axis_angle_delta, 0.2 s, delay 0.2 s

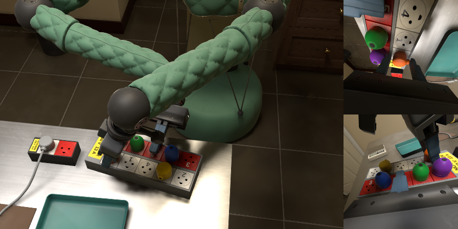R 884 -290 53, 87 -35 -34, -38 -93 -1, 0. L 902 -397 61, -13 -32 -94, 93 -37 0, 50. Camera 1450 -251 836, -65 1 -76, 4 100 -2

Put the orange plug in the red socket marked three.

right position: 0.0 -0.1 -1.7; rotation: 0.16 0.99 0.03 2.4
left position: 0.1 0.0 -0.2; rotation: 0.71 0.56 -0.43 0.2; gripper: 1.0
